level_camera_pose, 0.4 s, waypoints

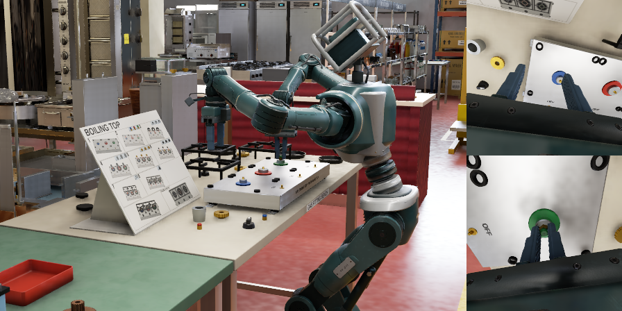R 176 453 2426, 1 100 0, -95 1 30, 13. L -54 350 2067, 0 100 0, 40 0 92, 60. Base. Camera 1362, 0 18 98, 100 0 0
R544613856501600500405501530013 L486588767500600500540500592060 B500500500

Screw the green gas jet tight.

R544613856501600500408501540010
